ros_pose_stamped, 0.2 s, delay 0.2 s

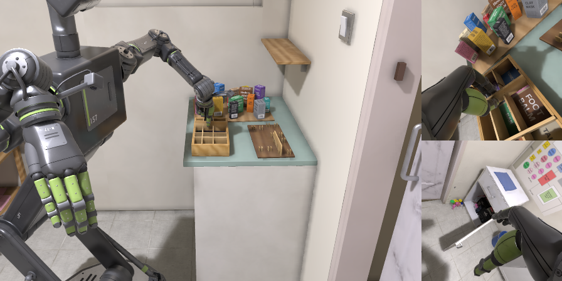R 317 -442 344, 0 -1 -100, 79 -62 0, 96, tips 15 -12 123, 21 106 124, 4 106 125, -13 107 122, -28 104 102. L 260 531 63, -2 2 -100, 23 -97 -3, 0, tips 15 -39 124, 21 -55 125, 4 -54 125, -10 -40 66, -21 -39 60. Base. Camera 663 -855 708, -24 86 -45, 96 27 0
right_pose: {position: {x: 0.3171, y: -0.4421, z: 0.3443}, orientation: {x: 0.899, y: 0.438, z: -0.003, w: 0.002}}
right_gripper: {position: 0.0960}
right_thumb: {thumb_x: 0.0150, thumb_y: -0.0120, thumb_z: 0.1231}
right_index: {index_x: 0.0211, index_y: 0.1056, index_z: 0.1242}
right_middle: {middle_x: 0.0040, middle_y: 0.1063, middle_z: 0.1253}
right_ring: {ring_x: -0.0125, ring_y: 0.1067, ring_z: 0.1216}
right_little: {little_x: -0.0281, little_y: 0.1044, little_z: 0.1022}
left_pose: {position: {x: 0.2595, y: 0.5309, z: 0.0630}, orientation: {x: -0.993, y: -0.117, z: 0.011, w: 0.012}}
left_gripper: {position: 0.0004}
left_thumb: {thumb_x: 0.0147, thumb_y: -0.0391, thumb_z: 0.1241}
left_index: {index_x: 0.0206, index_y: -0.0546, index_z: 0.1254}
left_middle: {middle_x: 0.0038, middle_y: -0.0543, middle_z: 0.1249}
left_ring: {ring_x: -0.0096, ring_y: -0.0400, ring_z: 0.0661}
left_little: {little_x: -0.0210, little_y: -0.0387, little_z: 0.0598}
base: {forward: 0.0000, left: 0.0000, turn_left: 0.000}

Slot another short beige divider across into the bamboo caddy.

right_pose: {position: {x: 0.3172, y: -0.4420, z: 0.3443}, orientation: {x: 0.899, y: 0.438, z: -0.003, w: 0.002}}
right_thumb: {thumb_x: 0.0149, thumb_y: -0.0120, thumb_z: 0.1231}
left_pose: {position: {x: 0.2589, y: 0.5311, z: 0.0426}, orientation: {x: -0.993, y: -0.116, z: 0.002, w: 0.013}}
left_thumb: {thumb_x: 0.0143, thumb_y: -0.0446, thumb_z: 0.1226}
left_index: {index_x: 0.0204, index_y: -0.0509, index_z: 0.1241}
left_middle: {middle_x: 0.0041, middle_y: -0.0519, middle_z: 0.1239}
left_ring: {ring_x: -0.0097, ring_y: -0.0400, ring_z: 0.0661}
left_little: {little_x: -0.0207, little_y: -0.0387, little_z: 0.0598}
base: {forward: 0.0000, left: 0.0003, turn_left: 0.000}
